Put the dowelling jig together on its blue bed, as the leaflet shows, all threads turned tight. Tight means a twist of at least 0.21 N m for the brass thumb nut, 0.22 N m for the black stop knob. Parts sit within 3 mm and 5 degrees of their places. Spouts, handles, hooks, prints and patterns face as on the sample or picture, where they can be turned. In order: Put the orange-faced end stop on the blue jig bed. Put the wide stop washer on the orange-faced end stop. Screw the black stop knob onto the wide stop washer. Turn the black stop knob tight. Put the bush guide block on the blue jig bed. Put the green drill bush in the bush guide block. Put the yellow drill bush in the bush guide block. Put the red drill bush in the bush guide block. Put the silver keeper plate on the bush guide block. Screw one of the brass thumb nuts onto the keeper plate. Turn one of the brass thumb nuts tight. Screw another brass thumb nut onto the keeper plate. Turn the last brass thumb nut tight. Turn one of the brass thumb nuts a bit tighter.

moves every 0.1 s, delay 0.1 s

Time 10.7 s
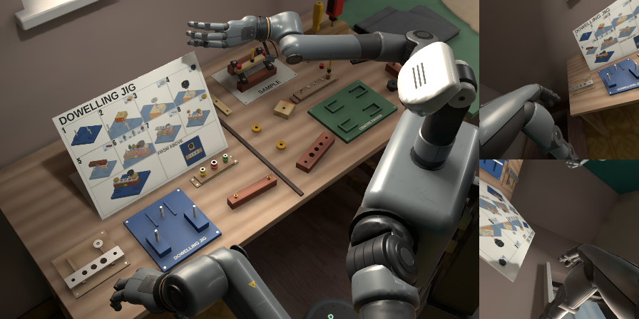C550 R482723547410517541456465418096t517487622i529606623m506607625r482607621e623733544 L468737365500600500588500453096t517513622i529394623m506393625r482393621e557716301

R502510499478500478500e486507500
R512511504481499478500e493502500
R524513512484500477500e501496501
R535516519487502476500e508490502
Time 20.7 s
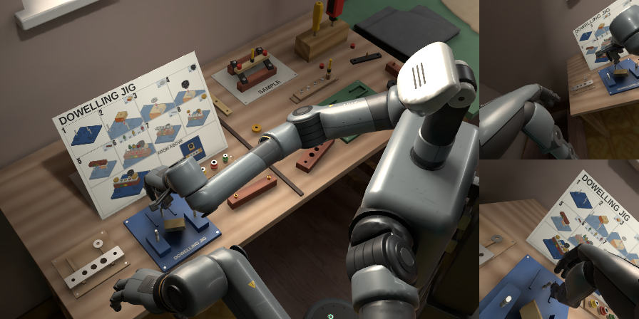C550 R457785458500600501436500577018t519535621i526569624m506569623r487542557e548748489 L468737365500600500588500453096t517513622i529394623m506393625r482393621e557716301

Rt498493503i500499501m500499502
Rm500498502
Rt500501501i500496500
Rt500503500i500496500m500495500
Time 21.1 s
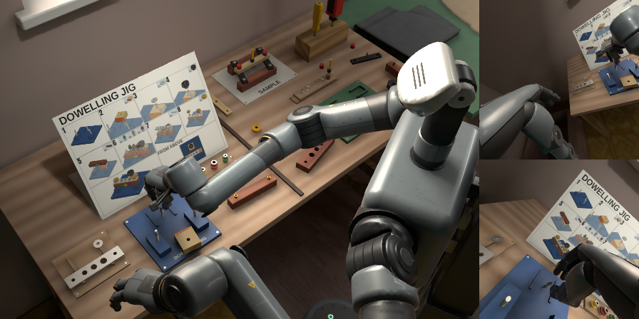C550 R457785458500600500436500577019t517531623i525566624m506566624r487540566e548748489 L468737365500600500588500453096t517513622i529394623m506393625r482393621e557716301

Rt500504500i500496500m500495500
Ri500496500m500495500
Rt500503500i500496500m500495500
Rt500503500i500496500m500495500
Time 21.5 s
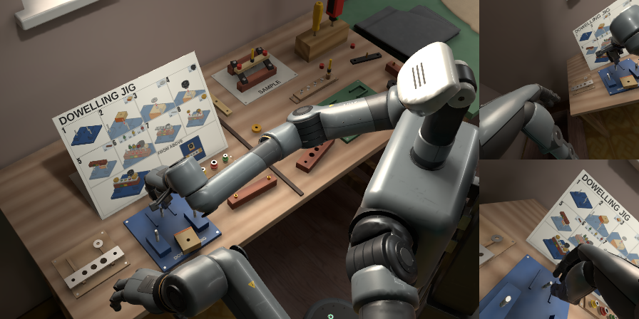C550 R457785458500600500436500577010t517534623i525561624m506560625r487540567e548748489 L468737365500600500588500453096t517513622i529394623m506393625r482393621e557716301

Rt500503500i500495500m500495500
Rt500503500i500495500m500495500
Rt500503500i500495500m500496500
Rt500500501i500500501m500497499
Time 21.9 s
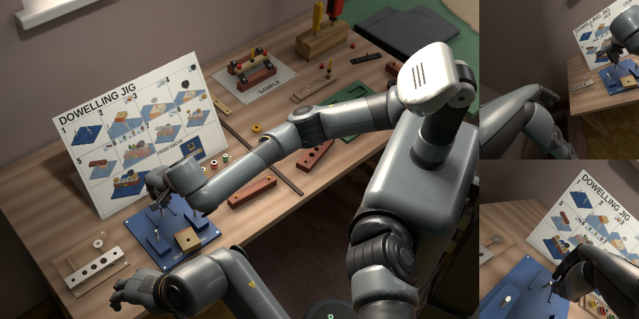C550 R457785458500600500436500577000t517538623i524555625m506554625r487540567e548748489 L468737365500600500588500453096t517513622i529394623m506393625r482393621e557716301

Rt499487503i501516504m500492491
Rt499468503i503534503m500487474
Rt500460500i503538500m500492460
Rt501467497i503533495m500501463
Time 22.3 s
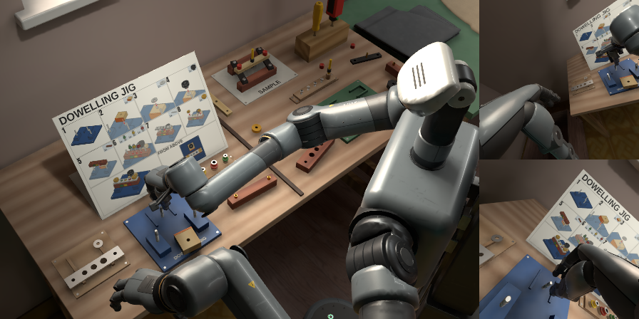C550 R457785458500600500436500577015t516525627i526571629m506543613r487540567e548748489 L468737365500600500588500453096t517513622i529394623m506393625r482393621e557716301

Rt501477495i502521495
hold
Rt500493498m500501498
hold
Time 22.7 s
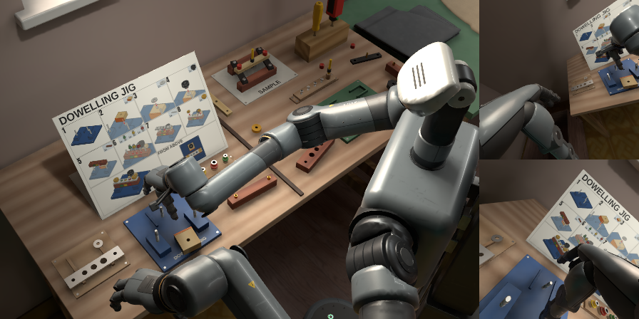C550 R457785458500600500436500577066t517490623i528600625m506544576r487540567e548748489 L468737365500600500588500453096t517513622i529394623m506393625r482393621e557716301

hold
R500499500i500502499
R501493499t500506502i500496500
R502487498502497501500t500511502i499491500
R506483493506490503500t500511501i499492499
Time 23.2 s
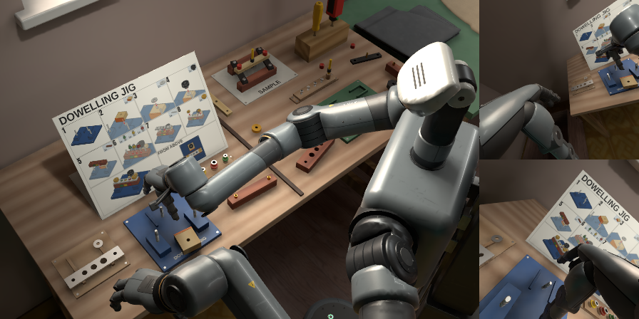C550 R457784458500600500436500577066t517488622i528598626m506544575r487540567e548748489 L467737365500600500588500453096t517513622i529394623m506393625r482393621e557716301

R510481488510484504500t500511500
R512487485513479504500t500507500i500498499
R513494483514477504500t500506500i500496500m500500499r500500499
R514498482515477503500t500502500i500498500r500499500e503496515
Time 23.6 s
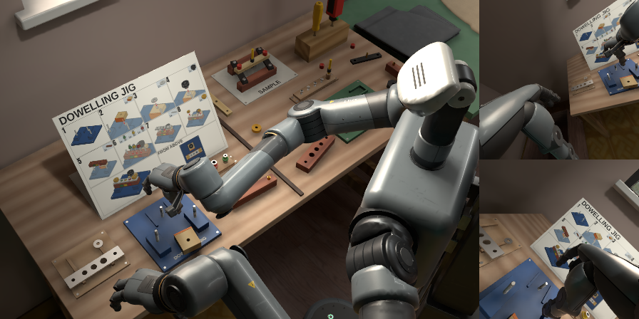C550 R461777454493599513421486560048t517502624i527590625m506544575r487540567e549747494 L468737365500600500588500453096t517513622i529394623m506393625r482393621e557716301

R513499482517477502500t500503500i500497500r500499500e501492513
R513501482518477501500t500511500i499490500m500500498r500500498e500492510
R514502482518477499500t500501500i500498500m500500501r500501500e499491508
R514503482518478498500t500499500i500502500m500500501e497490506
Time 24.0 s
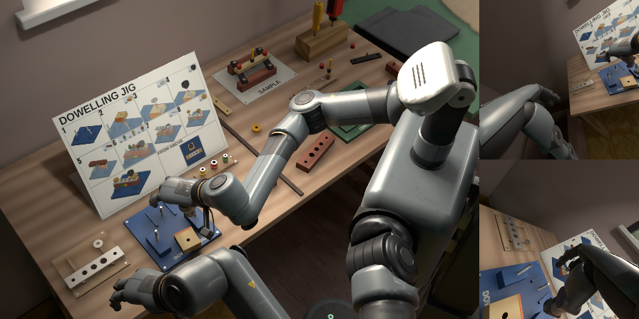C550 R466776447481592533407472524040t517508624i527584625m506544574r487540566e550745499 L468737365500600500588500453096t517513622i529394623m506393625r482393621e557716301

R513504482519479497500e496489503
R513507482520480496500e494488499
R514508482520481495500e493487496
R514510482520482494500
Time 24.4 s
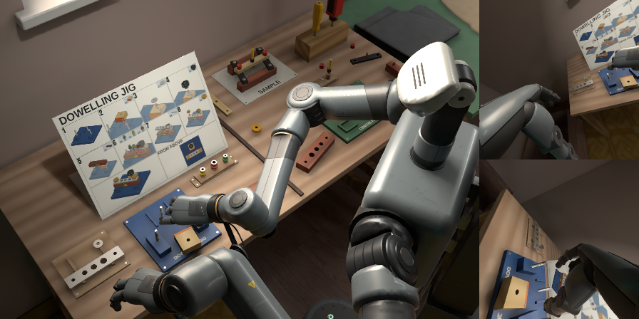C550 R472778439471581551404475485041t517507624i527586625m506544575r487541566e548740500 L468737365500600500588500453096t517513622i529394623m506393625r482393621e557716301

R513512483520483493500
R511521486519485494500
R509528488516488494500
R506525493510494496500
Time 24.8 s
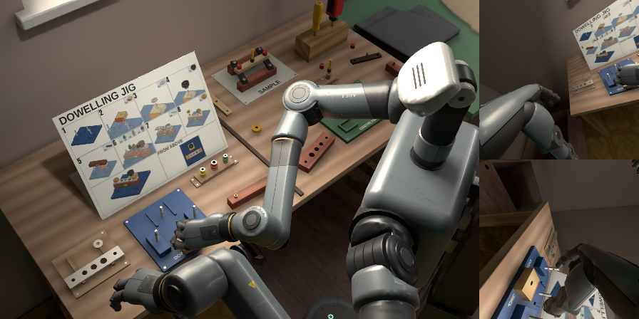C550 R477784432462566565411493455041t517507624i527586625m506544575r487541566e545736496 L468737365500600500588500453096t517513622i529394623m506393625r482393621e557716301

R502517497
R501509500500499500500
Re499497501
hold
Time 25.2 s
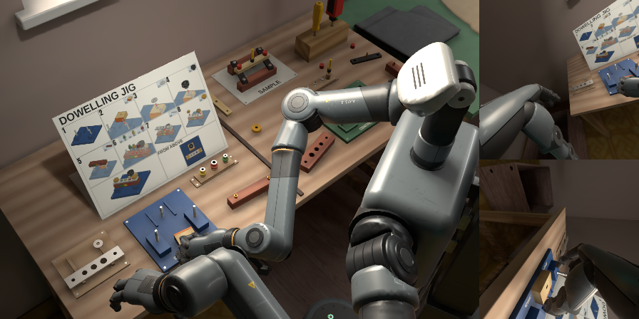C550 R479791430460561568414500449041t517507624i527586625m506544575r487541566e545738493 L467737364500600500588500453096t517513622i529394623m506393625r482393621e557716301

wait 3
R500500500
hold
hold
R498504503t500499500
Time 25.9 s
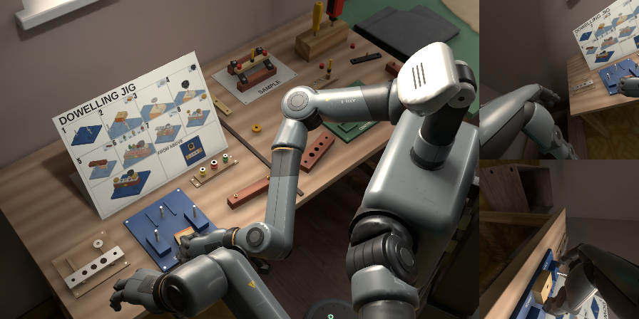C550 R479791431460561568414500449041t517507624i527586625m506544575r487541566e545737493 L468737365500600500588500453096t517513622i529394623m506393625r482393621e557716301

R496509506499500499500t500504500i500495500m500500499r500500499
R494513510t500501500i500499500m500499500r500499500
R493514512499500500500t500503500i500497500
R493512512t500510499i499489499m500500498r500500498
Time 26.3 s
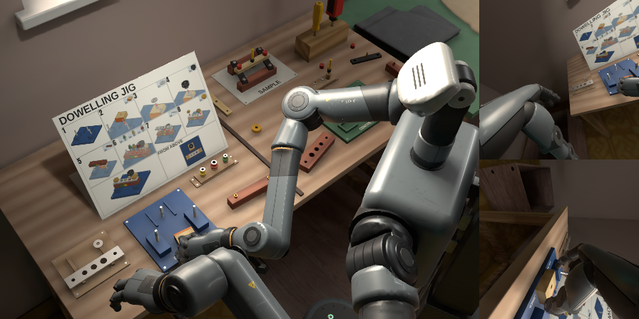C550 R477795433460562567414500449038t517509624i527583625m506544574r487540566e545738494 L468737364500600500588500453096t517513622i529394623m506393625r482393621e557716301

R495509509t500499500i500498500m500501500r500501500
Rt500497500i501504500m500500501r500500501
Rt500495500i501507500
Rt500501500i500497500
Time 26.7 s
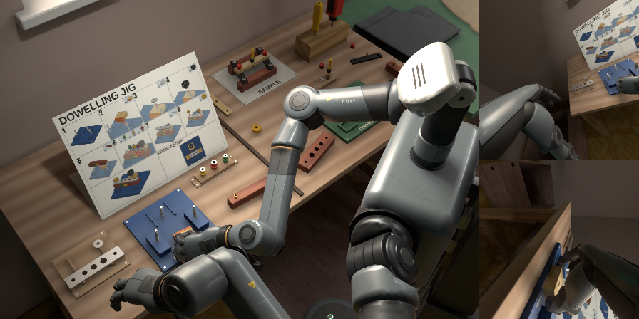C550 R475799436460562567414499449035t517510624i526579625m506544574r487540566e546739496 L468737365500600500588500453096t517513622i529394623m506393625r482393621e557716301

Rt500505500
hold
Rt500505500i500495500
Ri500495500
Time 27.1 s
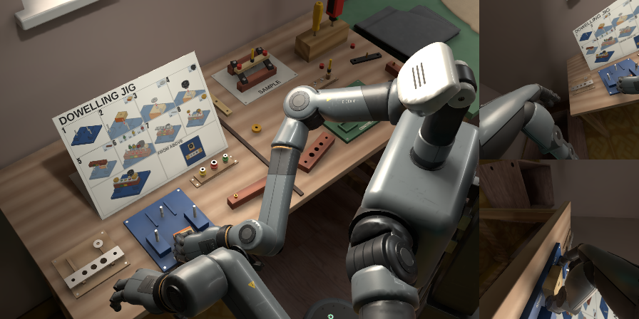C550 R475799436460562567414499449032t517512624i526578625m506543575r487540567e546739496 L468737364500600500588500453096t517513622i529394623m506393625r482393621e557716301

Rt500499500i500499500
Rt500507500i499492499m500500498r500500499
Rt501515498i499485497m500500497r500500497
Rt501520497i498481496m500500497
Rm500500497r500500497
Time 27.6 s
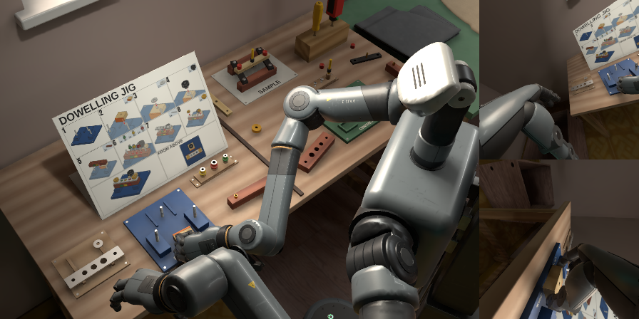C550 R475799436460562567414499449028t516515624i526576625m506544573r487540565e546739496 L468737364500600500588500453096t517513622i529394623m506393625r482393621e557716301

Rt503520496i498479495m500500497r500500497
Rm500500497r500500497
Rm500500497r500500497
hold
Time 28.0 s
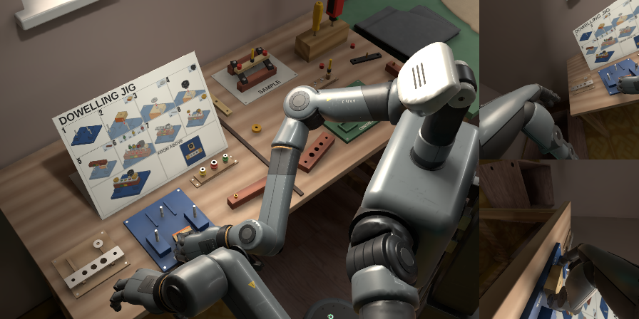C550 R475799436460563567414499449027t515516623i526576625m506544569r487540561e546739496 L468737364500600500588500453096t517513622i529394623m506393625r482393621e557716301

Rt504520497m500500497r500501497
hold
Rt505520497m500500497
Rm500501498r500501499
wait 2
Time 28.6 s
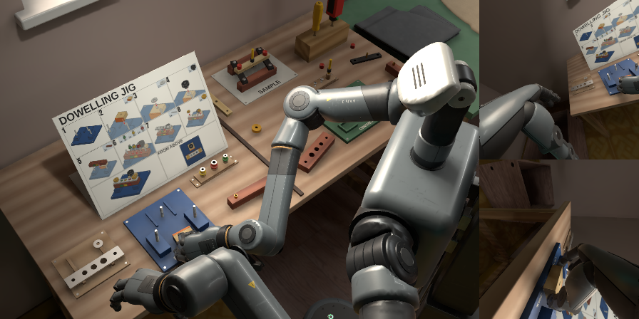C550 R475799436460563567414499449028t516516623i526576625m506544565r487541558e546739496 L468737365500600500588500453096t517513622i529394623m506393625r482393621e557716301

Rm500501499r500501499
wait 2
R500495500
R501487501499500499500
R502475503496500497500
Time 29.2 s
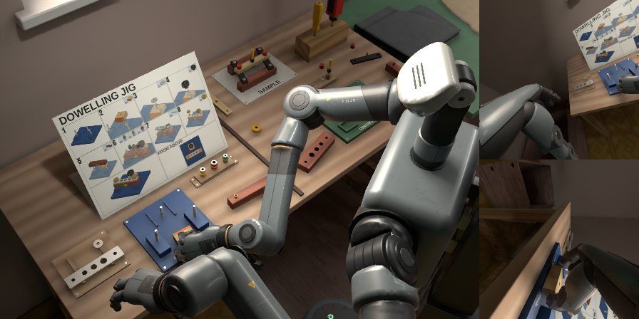C550 R475797436460563567414499449029t516516623i526576625m506545563r486543556e546739496 L468737365500600500588500453096t517513622i529394623m506393625r482393621e557716301

R505469506492500493500e503484521
R509474510485499488500e509486530
R512482513480498484500
R513488515478498482500
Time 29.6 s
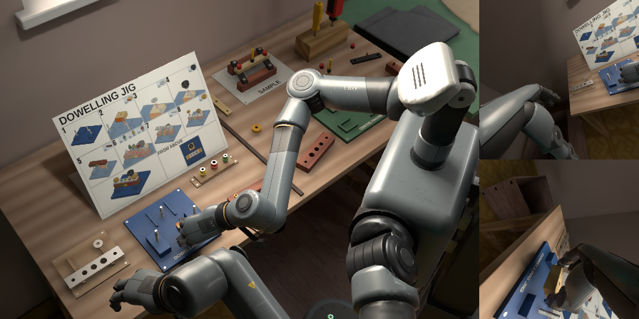C550 R478787439469578555415502448029t516516623i526576625m506545563r486543556e548734505 L468737364500600500588500453096t517513622i529394623m506393625r482393621e557716301

R513492516478498482500
R513494515477498482500
R513495515477498482500
R512497516477498483500
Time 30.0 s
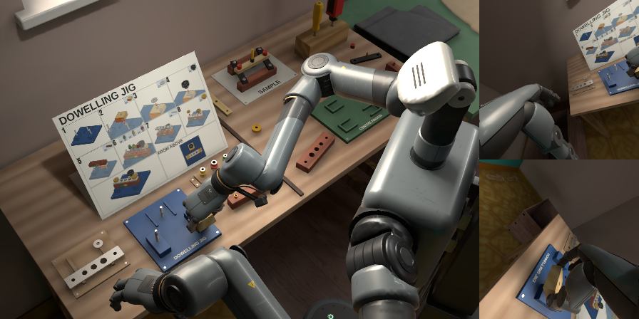C550 R484784445492597524418507443029t516515623i526576625m506545563r486543556e558733520 L468737365500600500588500453096t517513622i529394623m506393625r482393621e557716301

R512499516477498483500
R512500516476498483500e521500518
R512502516476498483500
R513505516476498484500
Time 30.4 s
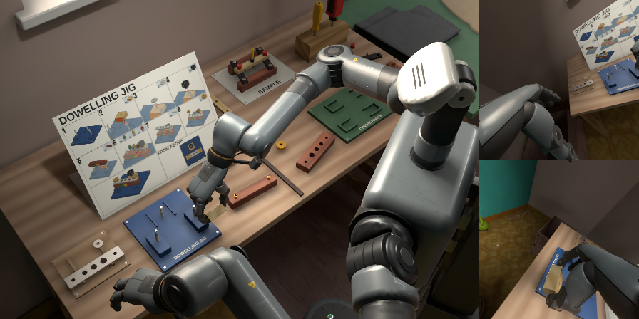C550 R491783450516598489422506438029t516515623i526576625m506545563r486543556e568733529 L468737365500600500588500453096t517513622i529394623m506393625r482393621e557716301

R513509515476498485500
R511517514478498486500
R510524511482498488500
R506523506489499492500
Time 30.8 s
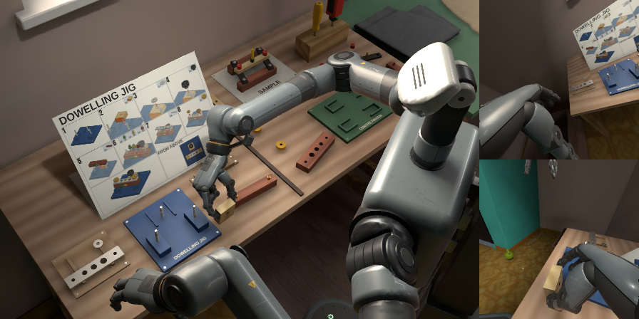C550 R496789456536584459424501435029t516515623i526576625m506545563r486543556e575740532 L468737365500600500588500453096t517513622i529394623m506393625r482393621e557716301

R502517502
R501508500499500499500
R501503500
hold
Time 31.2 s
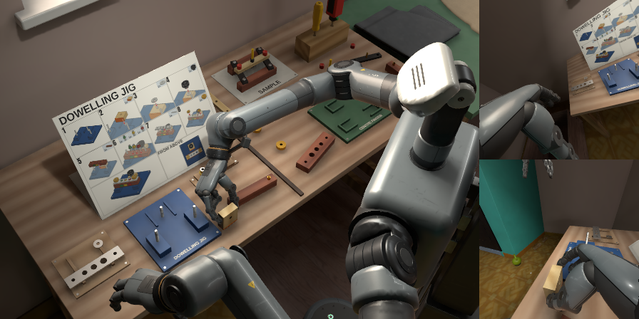C550 R498794457541579453425500434029t516515623i526576625m506545563r486543556e576746530 L467737364500600500588500453096t517513622i529394623m506393625r482393621e557716301

hold
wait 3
R500500500
R500501500
R500503500
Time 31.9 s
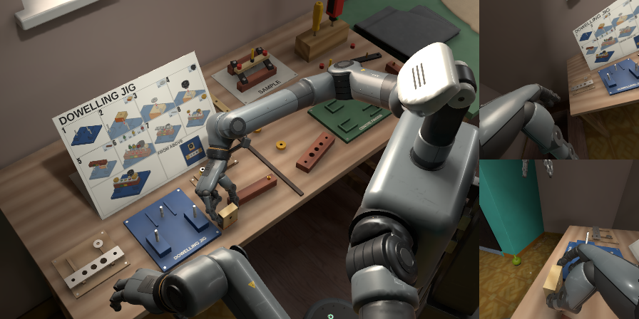C550 R498795457541579454425500434029t516515623i526576625m506545563r486543556e576746530 L468737365500600500588500453096t517513622i529394623m506393625r482393621e557716301

R500505500
R500505500
R500504500
R501504500
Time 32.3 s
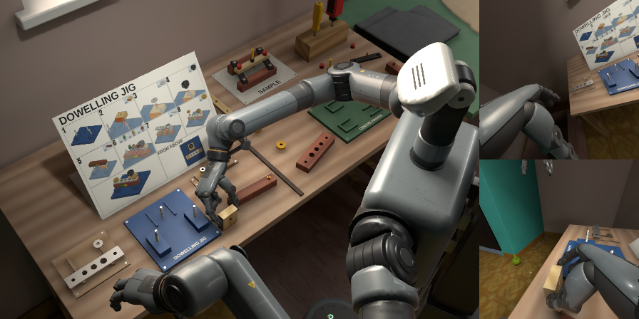C550 R498797457541579454425500434029t516515623i526576625m506545563r486543556e576747529 L468737365500600500588500453096t517513622i529394623m506393625r482393621e557716301

R501505500
R500500500
R501499500
hold
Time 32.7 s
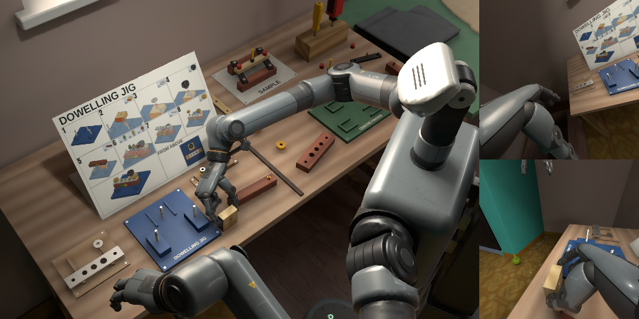C550 R497797457541579454425501434029t517515624i526576625m506545563r486543556e576747529 L468737364500600500588500453096t517513622i529394623m506393625r482393621e557716301

hold
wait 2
R500499500t504516498i499483497
Rt501506499i499493499
Rt500499500i500501500
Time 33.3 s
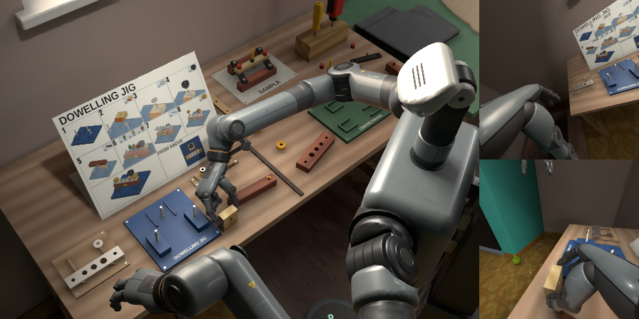C550 R498797457541579454425500434029t517515624i526576625m506545563r486543556e576747529 L468737365500600500588500453096t517513622i529394623m506393625r482393621e557716301

Ri500501500
Rt500499500i500502500
R500499500501500501500t500498500i500502500
R501499499505500505500t500495500i500505500m500500501r500500501
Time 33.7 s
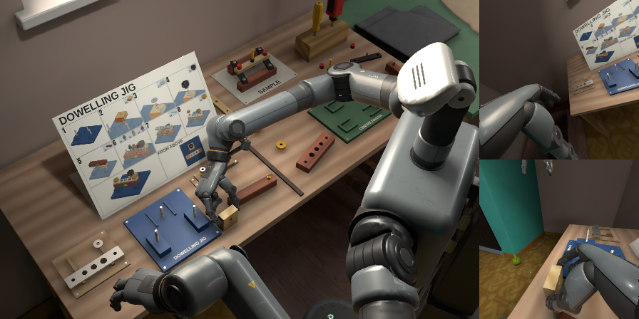C550 R498797457541579454425500434032t516513624i526578625m506545563r486543556e576747529 L468737365500600500588500453096t517513622i529394623m506393625r482393621e557716301

R502499498511500510500t501493500i501508500m500499505r500499505
R503498498516500515500m500498507r500497506
R504498497519500518500t500497500i500503500m500499508r500498507
R504499496521500518500m500500506r500499505
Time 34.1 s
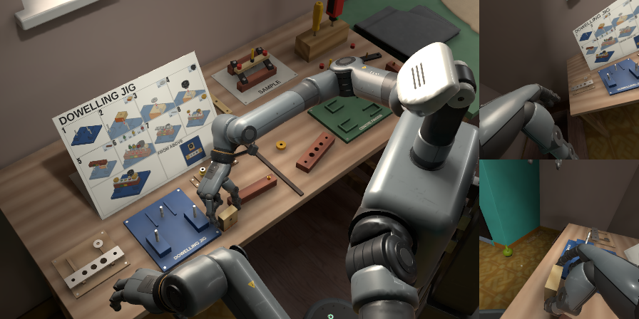C550 R498797457529590466425500434041t517507624i527585625m506544568r487541561e578743532 L467737365500600500588500453096t517513622i529394623m506393625r482393621e557716301

R504499496521500519500m500500504r500500504
R504499496520500519500
R504500495520500519500t500501500
R503501495521499519500
